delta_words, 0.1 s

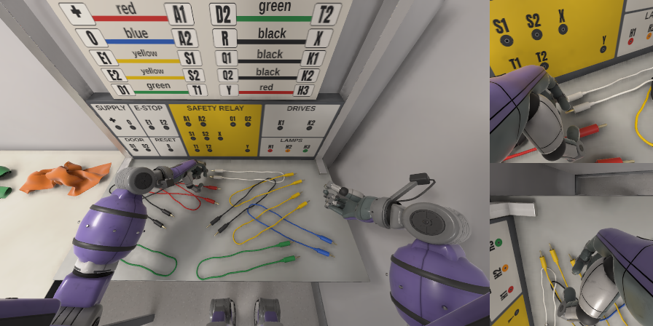R 227 422 236, -75 18 64, 29 95 7, 12, tips 18 28 107, 18 66 107, 6 44 74, -10 40 66. L -143 502 308, 50 87 -4, -18 6 -98, 14, tips 17 -26 106, 17 -67 107, 6 -43 74, -10 -40 66. Base. Head 0 52. Camera 1362, 0 79 62, 100 0 0

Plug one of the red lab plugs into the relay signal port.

R right 0t500500500i500500500m500500499r500500499 L left 4 down 2 tipnear 2 tipright 1 close 1t500498500i500502500m500499500r500500501 B500500500
